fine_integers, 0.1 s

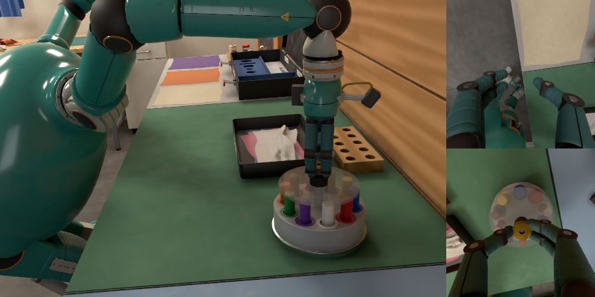R 298 -702 129, 0 0 -100, -79 -61 0, 21, tips 0 -19 144, 12 18 145, -12 20 145. L 426 245 232, 1 0 -100, 71 -71 0, 42, tips 0 30 146, 12 -29 147, -12 -29 146. Base. Camera -164 -1115 433, 51 76 -40, 81 -58 -7
29764,-70249,12924,-28165,13804,-10,2094,0,-1871,14439,1151,1826,14526,-1151,2041,14548,42636,24467,23225,-29009,-12041,-146,4189,0,3001,14553,1152,-2898,14670,-1151,-2898,14646,0,0,0

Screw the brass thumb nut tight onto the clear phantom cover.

29587,-70390,12724,-25264,18600,112,623,0,-48,13688,1152,774,14181,-1152,470,13980,42610,24462,23240,-29011,-12043,-148,4200,0,3016,14552,1151,-2932,14666,-1151,-2902,14642,-2,9,-2
